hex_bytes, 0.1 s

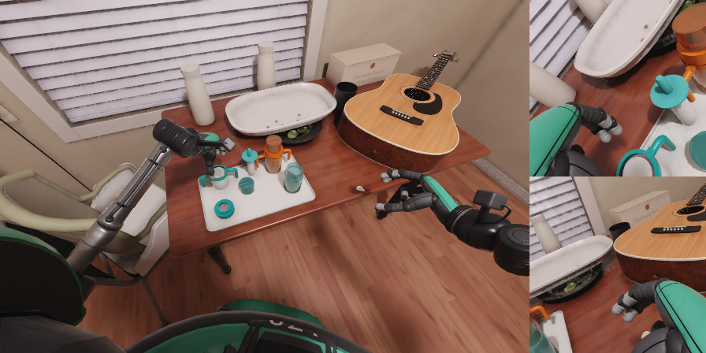R 279 424 274, -71 59 38, 44 -5 90, 73, tips 15 3 125, 24 90 126, 6 91 125, -10 40 66, -21 39 60. L -154 474 414, 0 100 0, -13 0 -99, 82, tips 15 1 125, 24 -95 126, 6 -96 125, -10 -40 66, -22 -39 60. Base. Head 12 48. Camera 1332, -1 80 61, 100 2 0

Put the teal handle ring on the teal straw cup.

7FA80C8217E082480A3D48008008008008008008008008008008008008008008007F8804806800800800262800800800800800800800800800800800800800800800800800800800800
